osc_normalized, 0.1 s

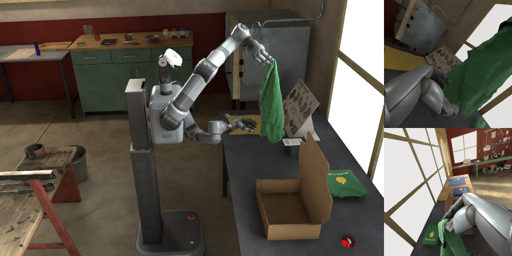R 592 -45 626, 74 -11 -66, -16 -99 -1, 0, tips 15 37 124, 24 49 124, 6 50 125, -13 48 121. L 520 -43 240, 91 -31 -27, -32 -95 0, 52, tips 17 -13 124, 27 -81 125, 6 -81 125, -16 -83 121. Base. Camera 191 -1769 1210, -1 88 -48, 100 -2 -4

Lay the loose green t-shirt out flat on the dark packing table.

[0.000, 0.000, 0.000, 0.000, 0.000, 0.000, 1.00, 0.000, 0.000, 0.000, 0.000, 0.000, 0.000, 0.000, 0.000, 0.000, 0.000, 0.000, 0.000, 0.031, -0.041, -0.030, -0.003, -0.008, 0.020, -0.11, 0.000, 0.000, 0.000, -0.002, -0.006, 0.000, 0.000, 0.000, 0.000, 0.000, 0.000, 0.000, 0.000, 0.000, 0.000]
